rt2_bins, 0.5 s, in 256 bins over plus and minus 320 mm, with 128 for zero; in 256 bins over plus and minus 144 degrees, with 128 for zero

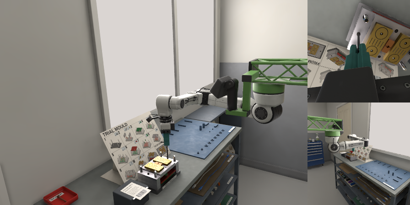R 759 269 175, 0 -1 -100, -52 85 0, 4. Base. Camera 116 1240 717, 57 -78 -26, -81 -58 -6

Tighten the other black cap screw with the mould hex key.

0 128 128 126 128 128 133 255 128 128 128
